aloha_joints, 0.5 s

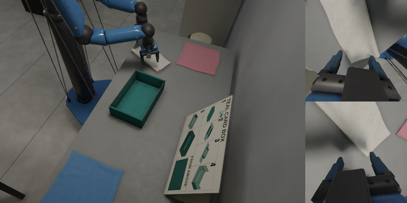R joints -29 7 91 4 -91 -92, 445 4 81, 7 12 -99, 85 51 12, 80. L joints -13 -18 115 -2 -91 -47, 346 165 80, 13 1 -99, -86 -50 -11, 80. Torso joints 789. Base. Camera 723 -900 934, -15 58 -80, 94 33 6
[-0.220, -0.312, 2.015, -0.037, -1.581, -0.824, 0.85, -0.504, 0.117, 1.587, 0.072, -1.582, -1.602, 0.85, 0.789, 0.000, 0.000, 0.000]

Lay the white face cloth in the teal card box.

[-0.066, -0.158, 1.870, 0.087, -1.655, -1.315, 0.85, -0.565, 0.125, 1.558, 0.094, -1.611, -1.192, 0.85, 0.789, 0.000, 0.000, 0.000]
